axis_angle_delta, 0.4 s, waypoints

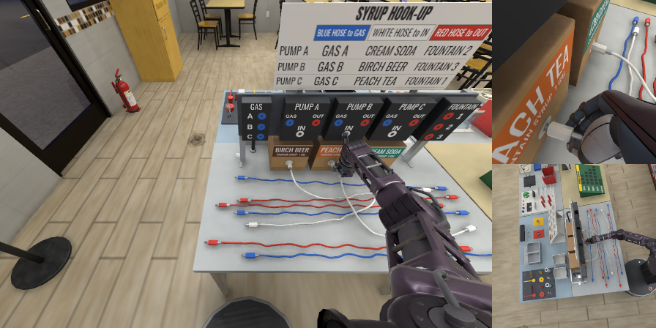R 569 -456 61, 47 31 -83, -16 -89 -42, 0, tips 7 36 101, 19 54 105, 5 42 104, -8 34 48, -18 34 43. Base. Head -9 49. Camera 121 -15 661, 66 -10 -75, -15 -99 0

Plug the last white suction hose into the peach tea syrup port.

position: 1.4 0.3 0.1; rotation: -0.07 -0.93 -0.36 4.5; thumb: 1.0 2.7 -1.6; index: -0.2 -1.9 -0.7; middle: -0.2 -1.6 -1.0; ring: -0.1 0.1 -0.1; little: 0.0 0.0 0.0
head: 0.0 -0.1
